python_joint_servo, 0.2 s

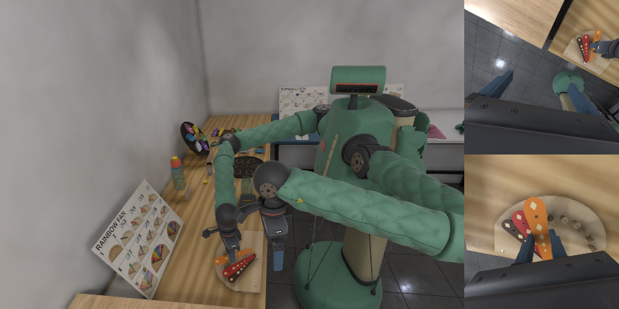R joints 84 -5 -93 82 -95 86 -107, 665 350 67, 0 0 -100, 26 -97 0, 30. L joints 9 100 10 112 106 -103 24, 556 616 382, 0 0 -100, 0 -100 0, 110. Torso joints 601. Base. Camera 668 1115 934, -5 -88 -47, -99 9 -7
right.servo_j([1.474, -0.096, -1.628, 1.434, -1.665, 1.501, -1.865])
right.gripper.move(0.030)
left.servo_j([0.155, 1.739, 0.174, 1.962, 1.849, -1.803, 0.425])
left.gripper.move(0.110)
torso.move(0.601)
base.move(0.000, 0.000, 0.000)

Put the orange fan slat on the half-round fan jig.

right.servo_j([1.474, -0.096, -1.630, 1.450, -1.666, 1.501, -1.848])
right.gripper.move(0.027)
